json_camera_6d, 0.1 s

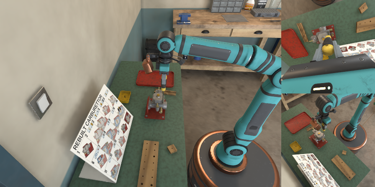R 129 -75 959, 4 74 67, -16 66 -73, 31. Camera 871, -4 -75 -66
{"arm": {"position": [0.129, -0.075, 0.959], "rotation": [0.986, 0.075, -0.147, -0.160, 0.664, -0.731], "gripper": 0.031}}

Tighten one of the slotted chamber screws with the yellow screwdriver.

{"arm": {"position": [0.128, -0.076, 0.958], "rotation": [0.993, 0.040, -0.109, -0.108, 0.667, -0.738], "gripper": 0.022}}
